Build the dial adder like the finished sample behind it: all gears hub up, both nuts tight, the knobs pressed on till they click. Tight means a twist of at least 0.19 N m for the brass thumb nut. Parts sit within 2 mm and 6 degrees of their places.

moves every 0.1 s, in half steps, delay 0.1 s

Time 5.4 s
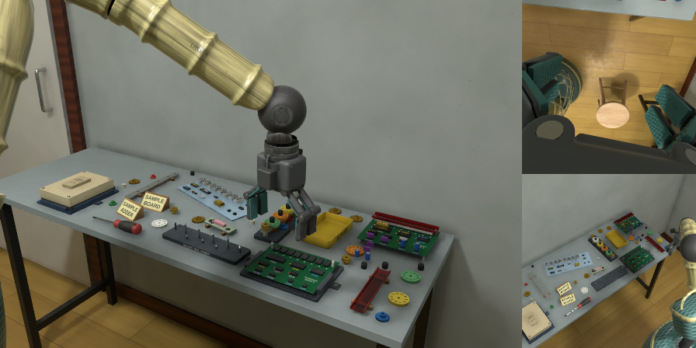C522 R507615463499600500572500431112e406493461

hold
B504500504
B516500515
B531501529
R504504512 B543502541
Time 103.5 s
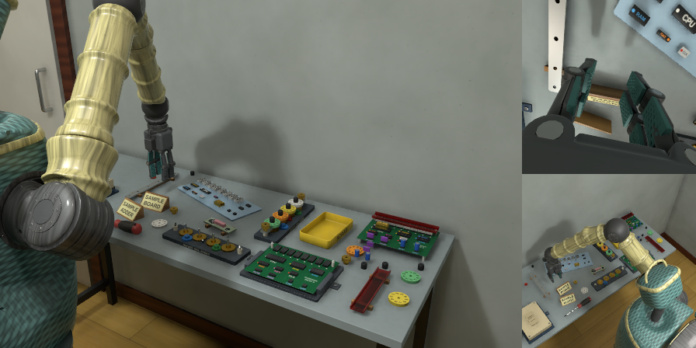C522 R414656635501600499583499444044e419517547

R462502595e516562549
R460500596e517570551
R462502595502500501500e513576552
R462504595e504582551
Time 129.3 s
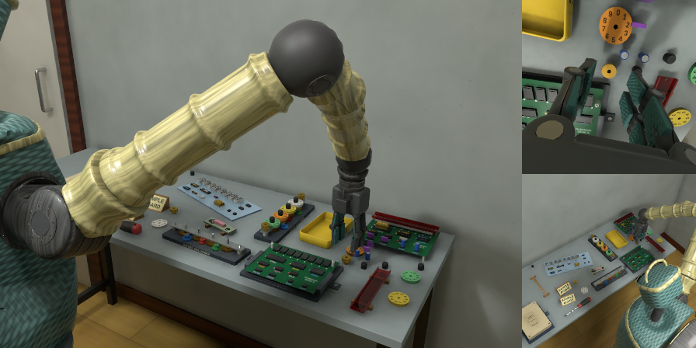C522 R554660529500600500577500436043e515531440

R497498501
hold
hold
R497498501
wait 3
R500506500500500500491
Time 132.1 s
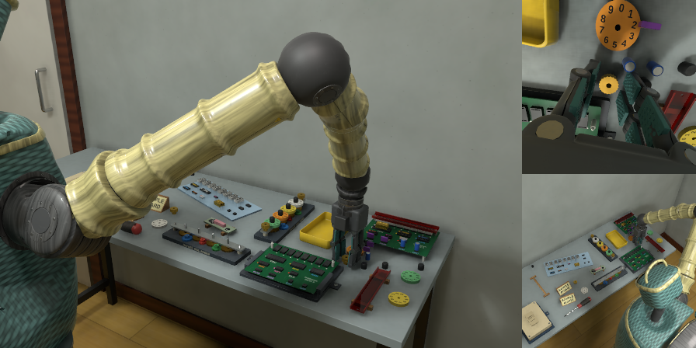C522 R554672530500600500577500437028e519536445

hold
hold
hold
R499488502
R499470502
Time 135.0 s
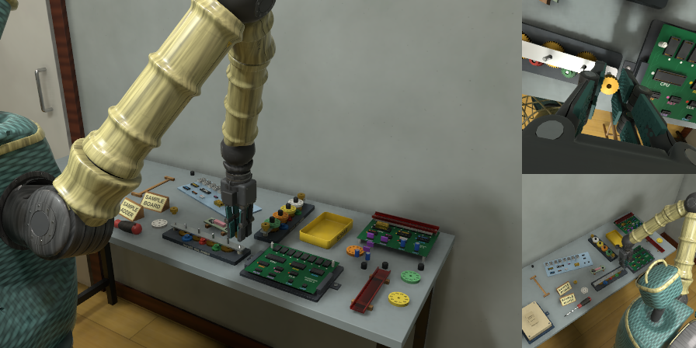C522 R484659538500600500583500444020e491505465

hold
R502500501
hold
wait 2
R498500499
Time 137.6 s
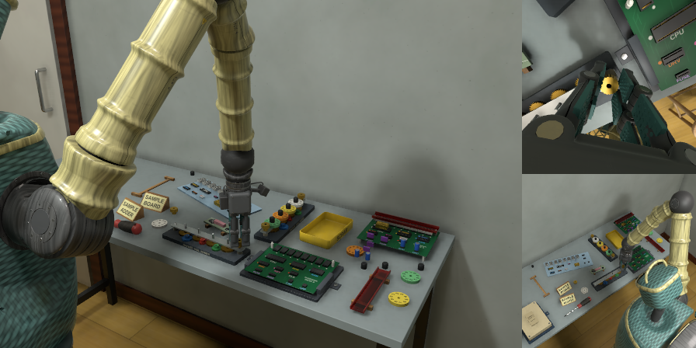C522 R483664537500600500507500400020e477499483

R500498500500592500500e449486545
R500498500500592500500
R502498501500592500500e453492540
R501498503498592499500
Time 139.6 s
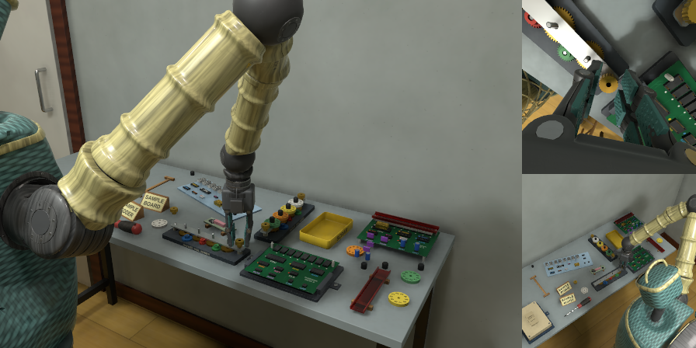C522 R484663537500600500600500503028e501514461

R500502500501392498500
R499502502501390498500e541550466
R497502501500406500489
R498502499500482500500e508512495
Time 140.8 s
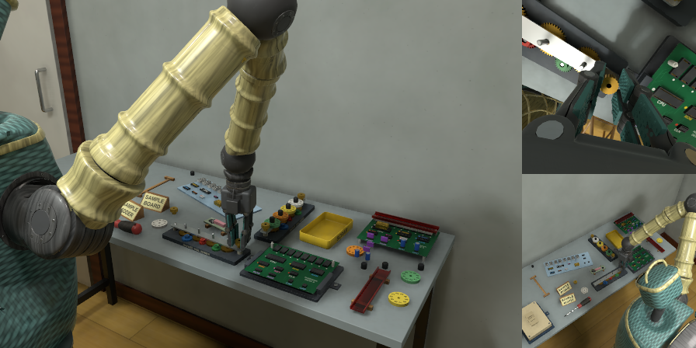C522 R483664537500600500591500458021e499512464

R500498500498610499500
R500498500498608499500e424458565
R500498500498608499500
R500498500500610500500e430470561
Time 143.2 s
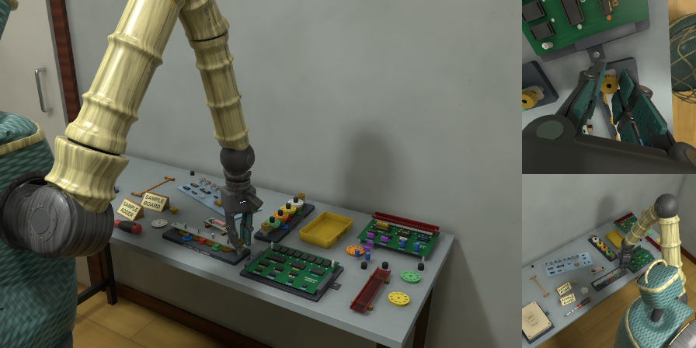C522 R483664537500600500412500453021e459495498

R497496501500442500500
R497498501498422499500e542506462
R500498500498402499500
R501498498500394500500
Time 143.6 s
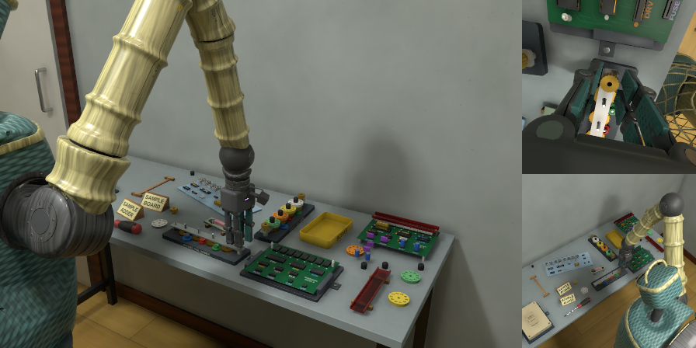C522 R483663538500600500445500417028e465495492

R500500500500392500500
R497500501500390500500e569526442
R500500500500392500500e573532436
R501500498500392500500e576538435
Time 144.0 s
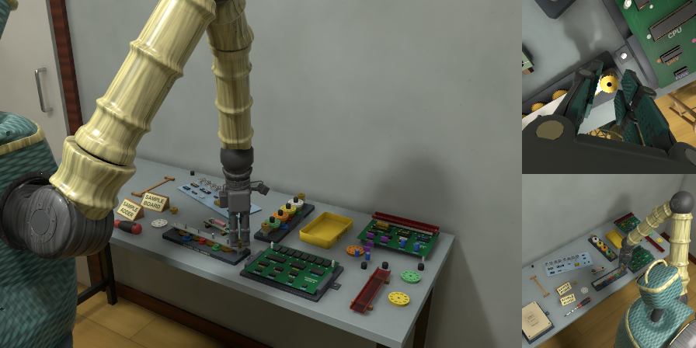C522 R483663538500600500524500403028e479500480

R500500500501392498500e575544436
R499500502501392498500
R498500499498392499500e566552444
R498500499498392499500
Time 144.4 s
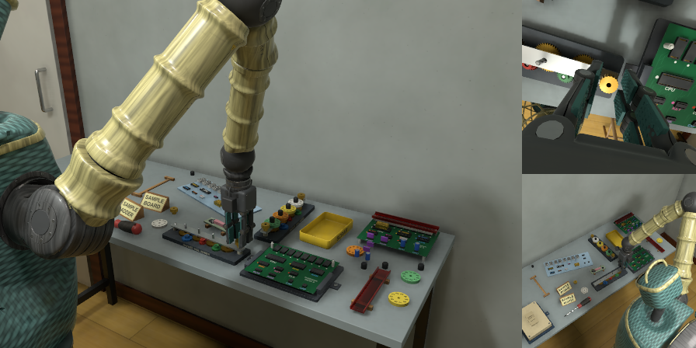C522 R484663538500600500588500453028e495509466

R500500500500392500500e559556452
R498500499500390500500
R498502499500390500500e547554460
R499502502501392498500
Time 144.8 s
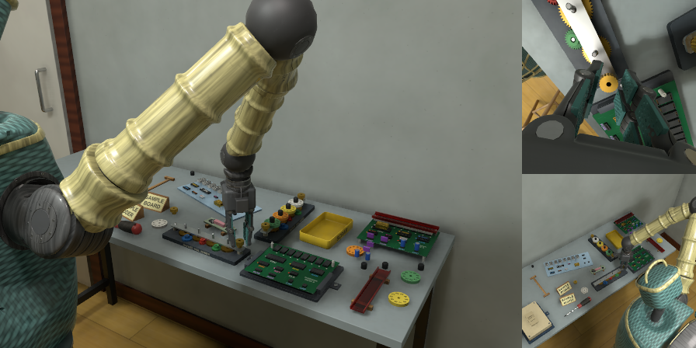C522 R484663537500600500594500533028e508521455

R500502500501406498489e534544472
R498502499500482500500
R498502499499562502500
R500500500500600500500e465456532
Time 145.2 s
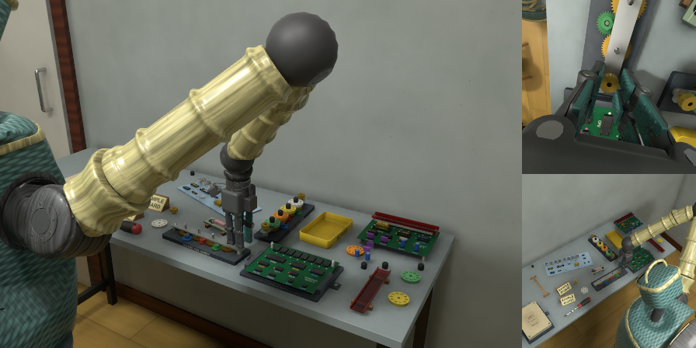C522 R484663537500600500564500577021e514528450

R500500500500610500500
R500500500500612500500e452448542
R500500500497610501500
R500498500497610501500e440446552
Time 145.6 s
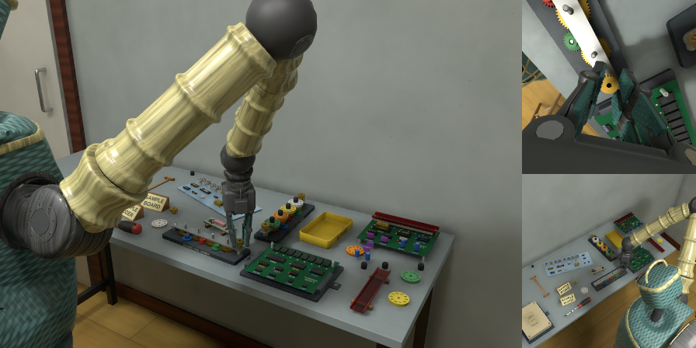C522 R484664537500600501600500509020e505518458

R500498500500610500500e433444558
R500498500501610498500e430446561
R500498500498610499500
R500498500497610501500
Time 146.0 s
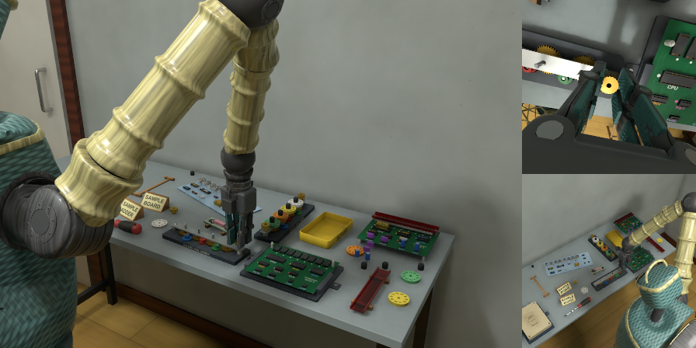C522 R483664537500600501574501432020e492507469

R500498500498610499500e422462565
R499498502499610497500
R499498502500610500500
R499498502500608500500e437480553
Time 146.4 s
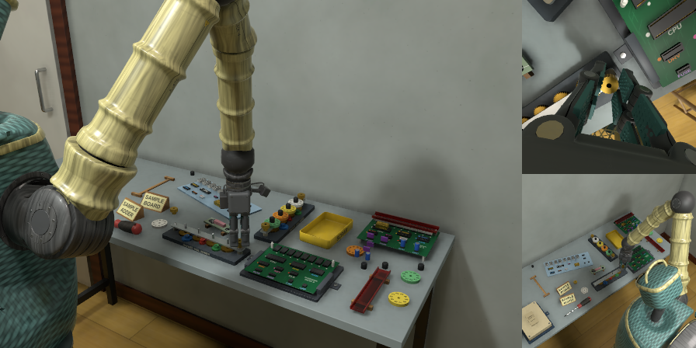C522 R483664537500600500499500400020e476499483

R500498500500608500500
R499498502500608500500
R499498502498598499510e447490544
R499496502499526497508
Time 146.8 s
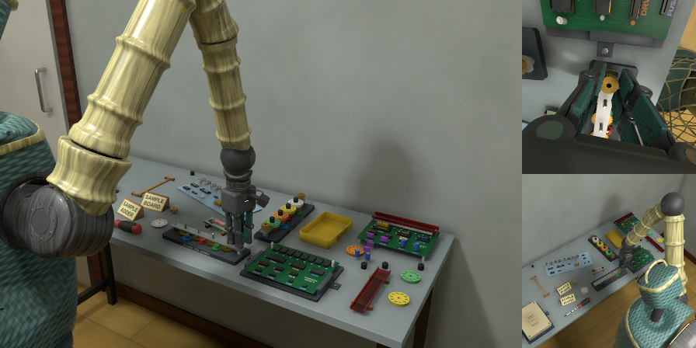C522 R483664537499600501425500433020e464496494

R500496500501440498500
R501498498500398500500e552508453
R501500498498390499500
R498498499498390499500e563516447
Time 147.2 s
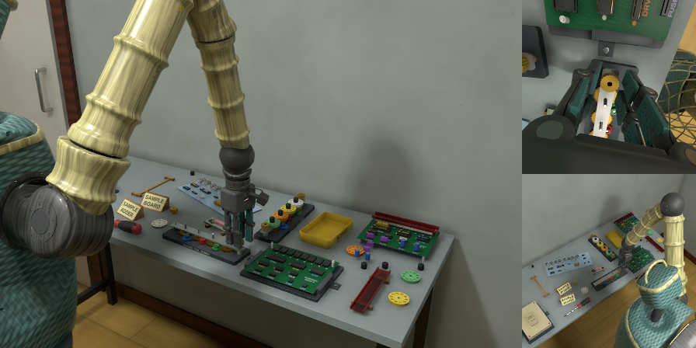C522 R483663537500600500442500418030e466496491

R498498499500390500500
R500500500500392500500e570528439
R500502500500392500500
R499500502500392500500e573538436
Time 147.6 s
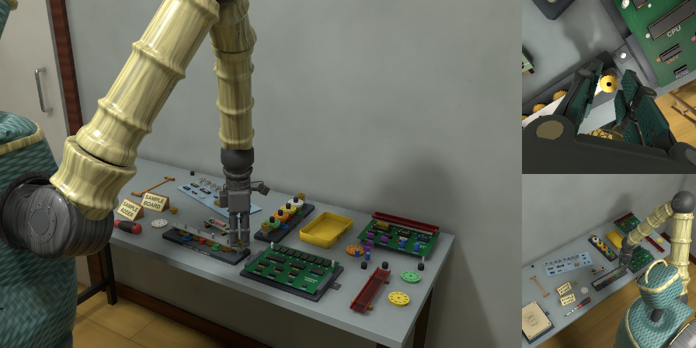C522 R483663537500600500522500402028e481500479

R500498500501392498500e574544438
R501500498501392498500
R498502499500392500500e566554444
R497502501500390500500
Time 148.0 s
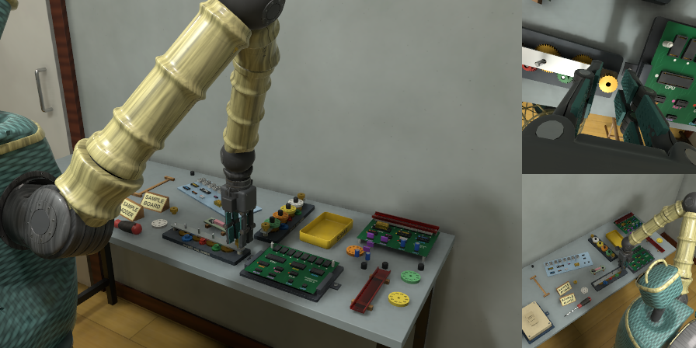C522 R484663537500600500587500451028e496510465

R500500500500392500500e556554453
R498500499501392498500e550554457
R498500499501392498500
R498500499500392500500e538550467
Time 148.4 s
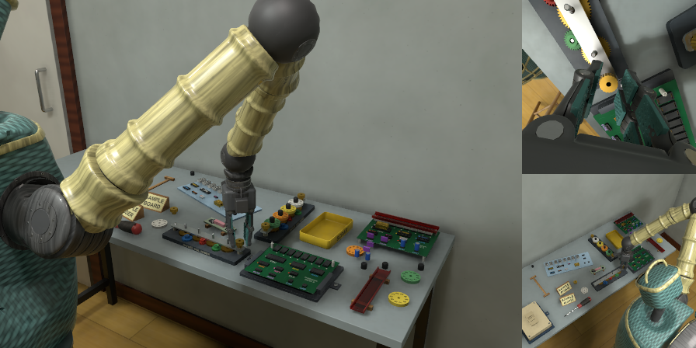C522 R484663537500600500595500531028e509522454

R497502501500396500500e538548474
R499504502500432500500
R500502500500474500500
hold
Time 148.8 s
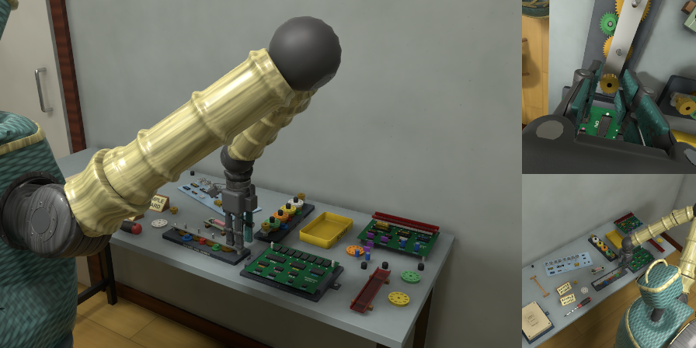C522 R484664537500600500553500585028e516531449

hold
hold
hold
R499498502500544500489e488484510
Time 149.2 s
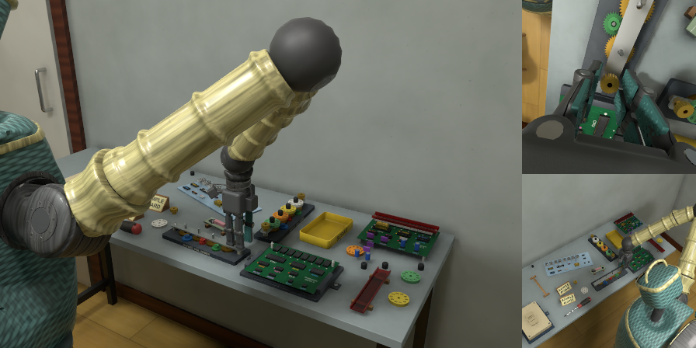C522 R484664537500600500551500586028e516531449

R499498502500588500500e474466524
R497498503500606500500e465456532
R499500502500610500500
R500498500500610500500e456450539
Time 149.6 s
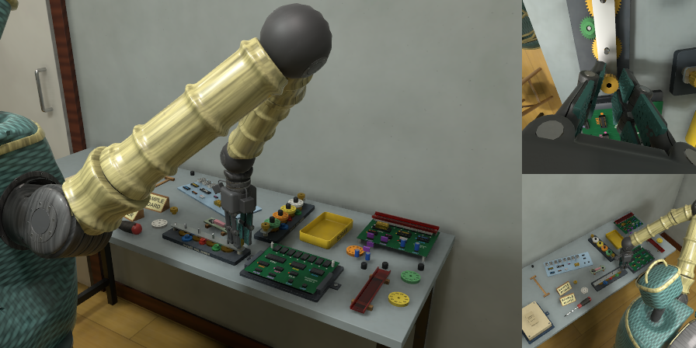C522 R484664538500600500587500548021e511525453

R500498500500610500496
R500498500499610502500e444448547
R500498500497608501500e440450552
R500498500498610499500e434450556
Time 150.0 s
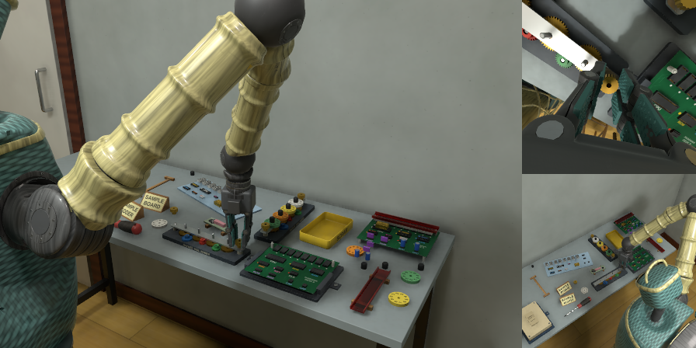C522 R484664537500600501595501468020e501513462

R498498499498610499500
R498498499500610500500
R497498501500608500500e425460564
R499498502498608499500
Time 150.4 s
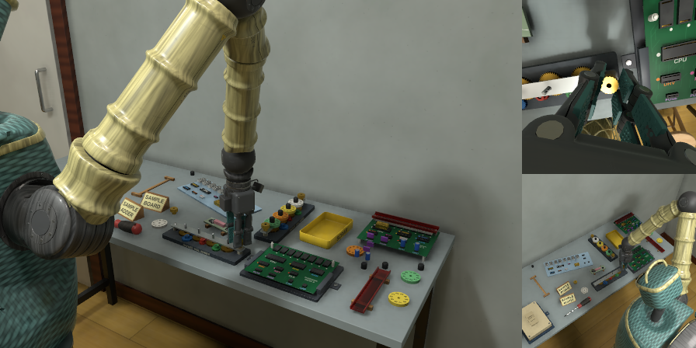C522 R483664537499600500539501408020e486503475

R499498502498610499500e430472561
R499498502498608499500
R499498502500608500500
R497498501500608500500e441486548
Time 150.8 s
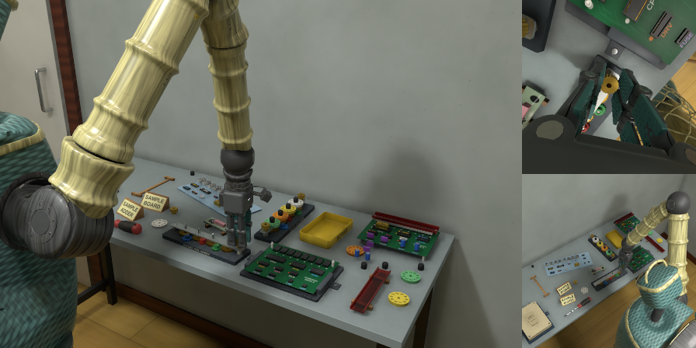C522 R483664537500600500458500409020e471497488

R497498501500600500510
R499496502500526500508
R500496500499440497500e526502476
R501500498499398497500
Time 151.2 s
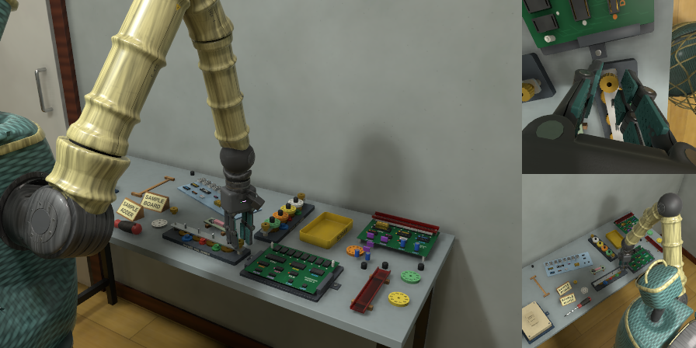C522 R483664538500600500416500446030e463495495

R501502498500390500500
R498500499500390500500
R498498499500390500500e567524440
R500500500500390500500e573530436
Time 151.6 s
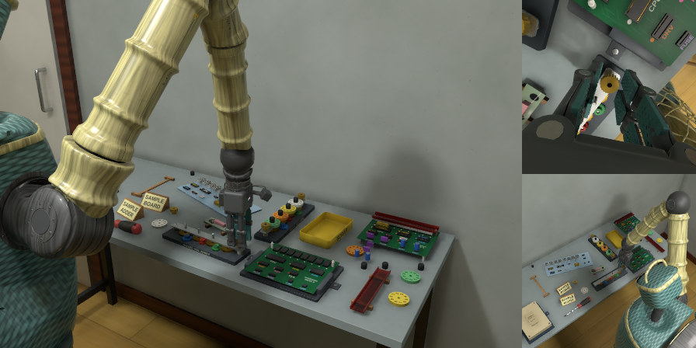C522 R483664537500600500480500402028e474498485

R500500500500392500500e575536436
R500500500501392498500e573542438
R500500500501392498500
R498500499498392499500e569552441
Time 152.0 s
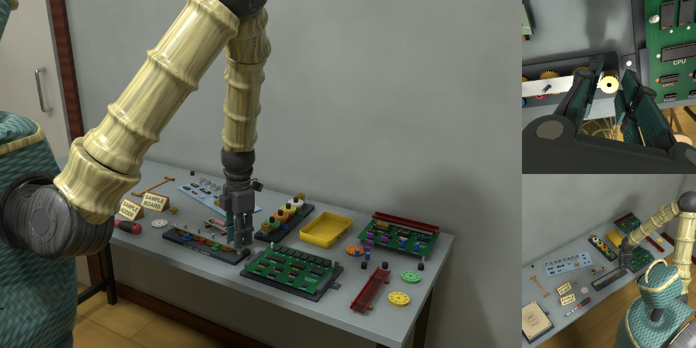C522 R483663538500600500560500420028e490506471

R500500500498392499500
R500502500500390500500e560556448
R497500501500390500500e556556453
R497500501501392498500
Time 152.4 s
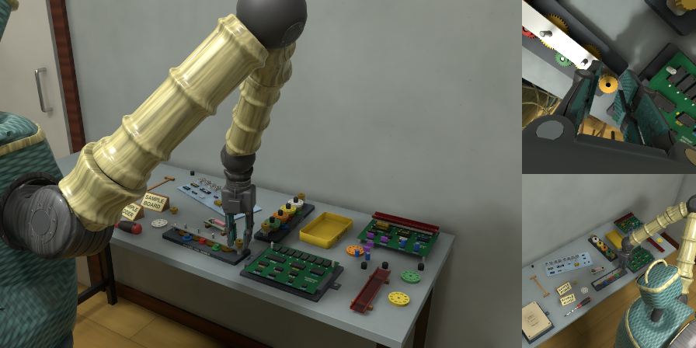C522 R484664537500600500600500490028e504517459

R499500502501392498500e541548464
R497502501500392500500
R500502500500400500489e533544474
R500502500500468500500
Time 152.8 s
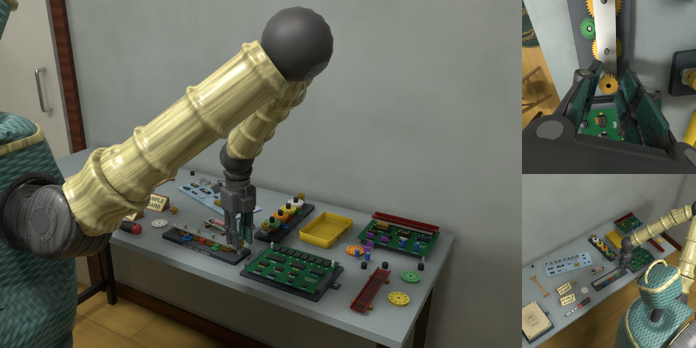C522 R483664538500600500575500566028e514528451

R498500499500552500500e487480512
R498500499500596500500
R498500499500608500500e462452533
R498500499500610500496
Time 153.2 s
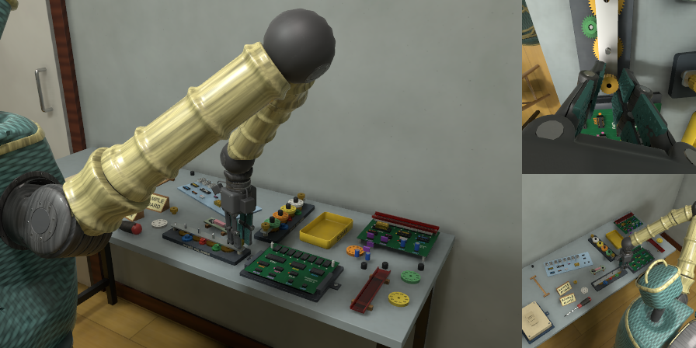C522 R484664538500600500585500552021e513526452

R498500499499612502500e452448542
R498500499499610502500e449450545
R498500499498610499500e443448549
R498498499498610499500
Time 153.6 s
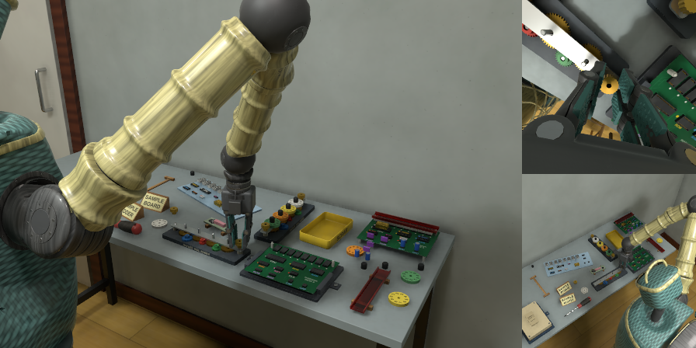C522 R484664538500600501596501472021e503516461

R498498499499610502500
R498498499499610502500e429452565
R498498499498610499500e428456567
R498498499498610499500
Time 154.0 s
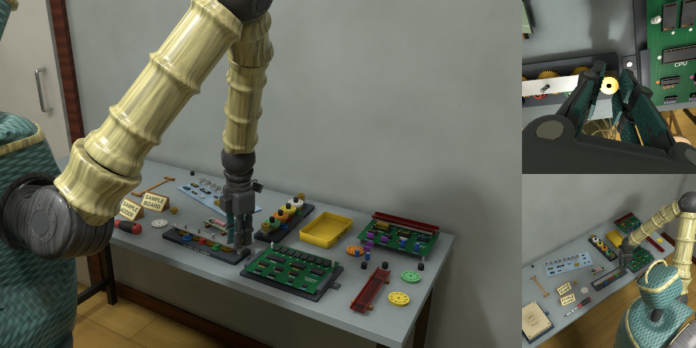C522 R484664537499600501543501410021e488505473

R497498501500608500500
R497498501500608500500e431476558
R497498501498610499500
R498498499499610502500
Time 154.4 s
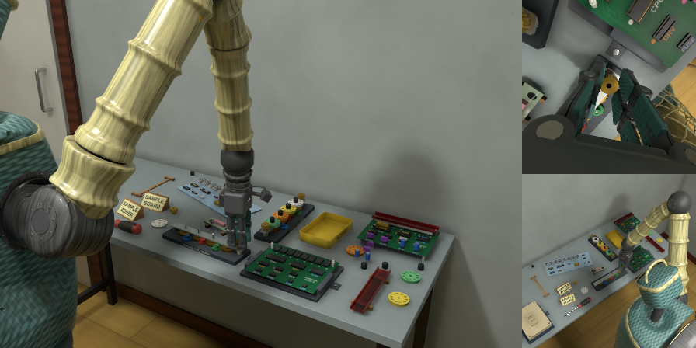C522 R483664537500600501463500407021e473498487

R497498501500608500500e447488544
R497498501500574500500
R497498501500530500500
R498498499500506500500
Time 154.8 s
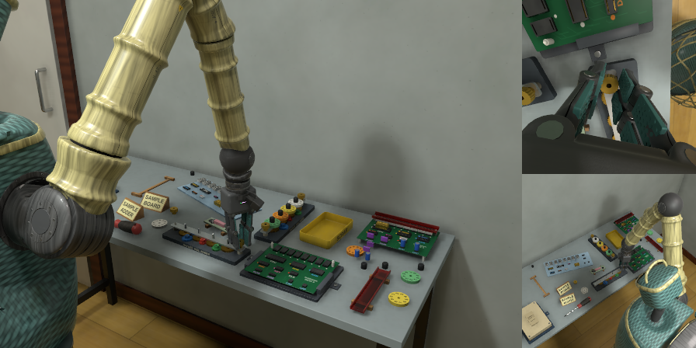C522 R483664537500600500410500456021e463496496

hold
R497498501500498500510
R497496501500466500507
R499494502500420500500
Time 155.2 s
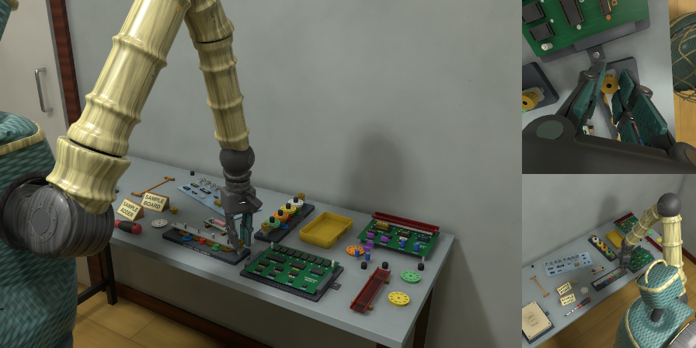C522 R483664537500600500409500459021e462496496

R501496498500396500500
R501498498500390500500e559514445
R500498500500390500500e565520441
R500498500499390497500e569524441
